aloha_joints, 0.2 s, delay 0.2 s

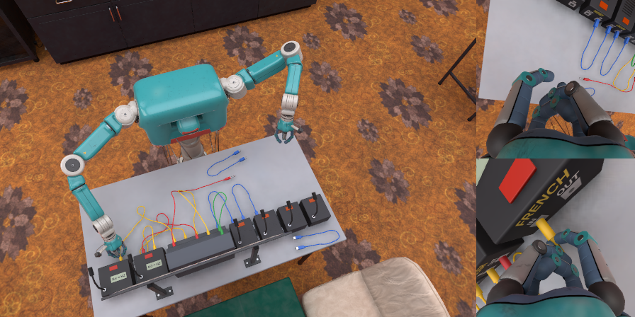R joints 65 74 -93 79 -97 29 26, 565 -495 32, 50 1 -86, -86 -3 -50, 0, tips 0 18 95, 7 0 120, 0 -16 67, -8 0 121. L joints 82 117 -73 130 -71 63 7, 355 411 290, 38 -18 -91, 83 -38 42, 0, tips 0 -18 95, 12 0 123, 0 16 67, -12 0 123. Torso joints 500. Base. Camera 1049 -81 1659, -44 16 -88, 33 94 1
[1.426, 2.050, -1.266, 2.266, -1.237, 1.091, 0.114, 0.00, 0.000, -0.018, 0.095, 0.012, 0.000, 0.123, 0.000, 0.016, 0.067, -0.012, 0.000, 0.123, 1.132, 1.287, -1.626, 1.379, -1.696, 0.502, 0.460, 0.00, 0.000, 0.018, 0.095, 0.007, 0.000, 0.120, 0.000, -0.016, 0.067, -0.008, 0.000, 0.121, 0.500, 0.000, 0.000, 0.000]

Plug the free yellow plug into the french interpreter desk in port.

[1.425, 2.045, -1.267, 2.261, -1.239, 1.092, 0.114, 0.00, 0.000, -0.023, 0.085, 0.012, 0.000, 0.122, 0.000, 0.016, 0.075, -0.012, 0.000, 0.122, 1.133, 1.286, -1.621, 1.380, -1.712, 0.489, 0.474, 0.00, 0.000, 0.023, 0.085, -0.002, 0.000, 0.116, 0.000, -0.016, 0.075, 0.001, 0.000, 0.116, 0.500, 0.000, 0.000, 0.000]
